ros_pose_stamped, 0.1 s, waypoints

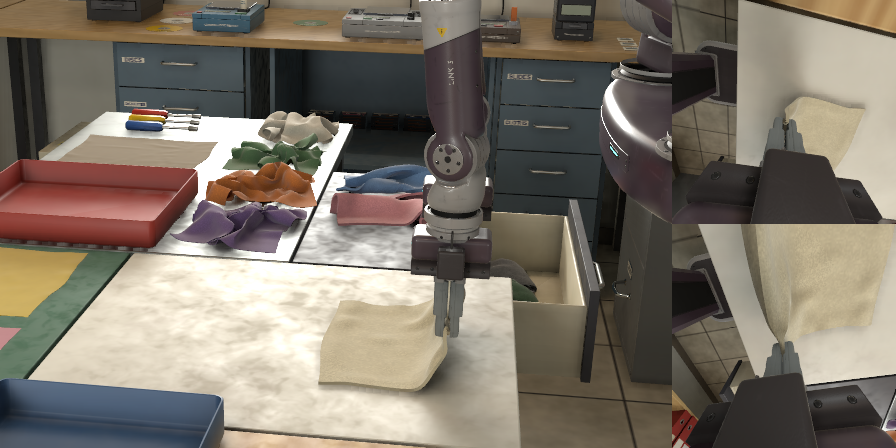R 331 -105 885, -1 0 -100, 100 0 -1, 5. L 337 103 885, 0 0 -100, 100 0 0, 6. Base. Camera 343 1312 1456, 10 -93 -34, -99 -12 2
right_pose: {position: {x: 0.3312, y: -0.1054, z: 0.8847}, orientation: {x: -0.707, y: -0.707, z: 0.004, w: 0.002}}
right_gripper: {position: 0.0049}
left_pose: {position: {x: 0.3372, y: 0.1026, z: 0.8851}, orientation: {x: 0.709, y: 0.705, z: 0.000, w: 0.000}}
left_gripper: {position: 0.0064}
base: {forward: 0.0000, left: 0.0000, turn_left: 0.000}

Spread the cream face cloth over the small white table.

right_pose: {position: {x: 0.3457, y: -0.1046, z: 0.8954}, orientation: {x: -0.705, y: -0.709, z: 0.005, w: 0.001}}
right_gripper: {position: 0.0044}
left_pose: {position: {x: 0.3507, y: 0.1038, z: 0.8952}, orientation: {x: 0.711, y: 0.703, z: -0.001, w: 0.003}}
left_gripper: {position: 0.0063}
base: {forward: 0.0000, left: 0.0009, turn_left: 0.000}
